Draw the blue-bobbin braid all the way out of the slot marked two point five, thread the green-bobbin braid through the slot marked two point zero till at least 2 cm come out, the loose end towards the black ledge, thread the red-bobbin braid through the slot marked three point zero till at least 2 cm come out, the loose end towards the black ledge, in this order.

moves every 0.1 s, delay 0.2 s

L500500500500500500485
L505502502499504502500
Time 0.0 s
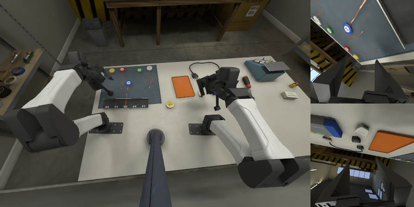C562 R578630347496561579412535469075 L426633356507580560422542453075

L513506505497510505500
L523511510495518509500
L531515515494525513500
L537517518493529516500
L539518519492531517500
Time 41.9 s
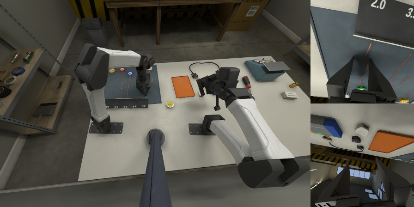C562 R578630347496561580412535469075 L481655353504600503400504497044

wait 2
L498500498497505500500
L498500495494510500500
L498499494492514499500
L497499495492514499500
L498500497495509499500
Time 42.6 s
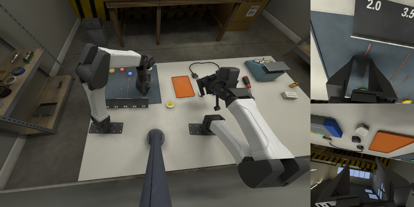C562 R578630347496561580412535469075 L480656352503600499400503502044

hold
L500500500
hold
L500500500499500500462
hold
hold
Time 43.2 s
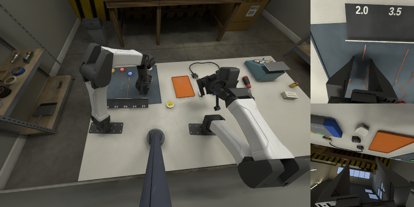C562 R578630347496561580412535469075 L480655350504600492401505515044

hold
hold
hold
L500496501506498500500
L501492501513495499500
L501488501518493499500
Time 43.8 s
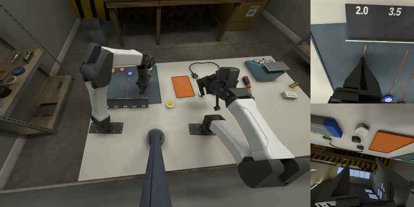C562 R578630347496561580412535469075 L480655350503600491401505515001

L503486500519493499500
L503487500519493499500
L502488500518493499500
L501490499515494500500
L501493499511496500500
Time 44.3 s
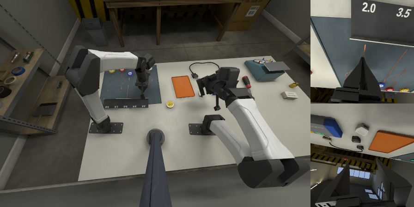C562 R578630347496560580412535469075 L481651351504598517400503506001

L501496498506498500500
L500499498503499500500
hold
hold
hold
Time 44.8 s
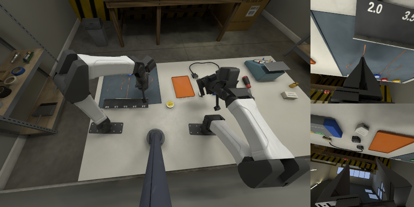C562 R578630347496561580412535469075 L481648351503595532400503501001

L504503496499503500500
L507507494497507500500
L506507494
L502505497498503500500
L501502499
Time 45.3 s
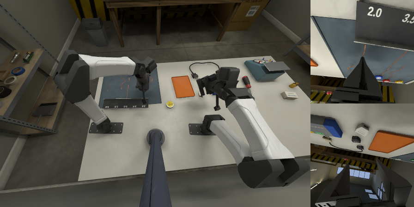C562 R578630347496561580412535469075 L483649349505595530400503506001

hold
hold
L499503498
L498504497499501501500
L498504496499501501500
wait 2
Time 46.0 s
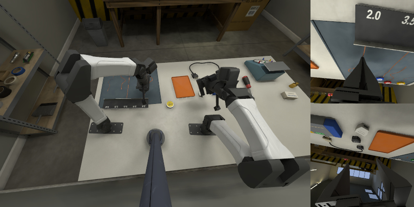C562 R578630347496561580412535469075 L482650348505595529400503507001

hold
L499502498
L498503497499500501500
L497504496
L497504496499500501500
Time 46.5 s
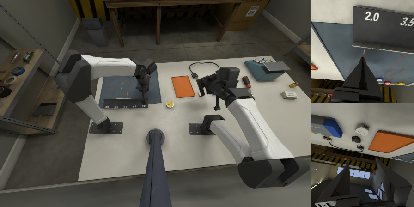C562 R578630347496561580412535469075 L482651348504596529400502507001

hold
hold
hold
L500502498495500500500
L500504497491500500500
L500505496488501500500
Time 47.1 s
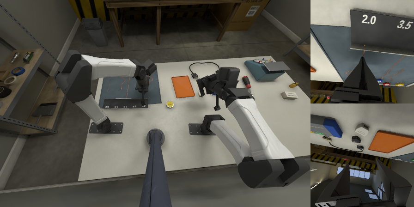C562 R578630347496561580412535469075 L481652347503596528400501507001

L500504497488500500500
L500502499492500500500
hold
hold
L500500498497500500500
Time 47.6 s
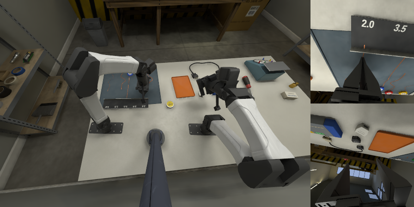C562 R578630347496561580412535469075 L481654346503599513400502507001

L500501495494500500500
L500501494493500499500
L500501494493500499500
L500500496
hold
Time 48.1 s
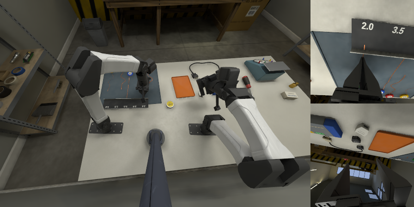C562 R578630347496561580412535469075 L481654344503600507400503506001

hold
L500500500
L501500499498501500500
L500500498497500500500
L501501495495500500500
L500500494495500500500
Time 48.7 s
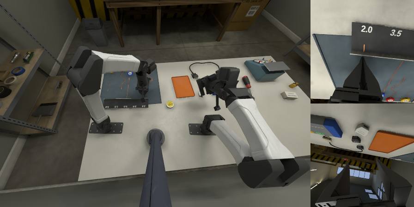C562 R578630347496561580412535469075 L481654343504600503400504507001

L501500494495500500500
hold
hold
L499500501499500500500
hold
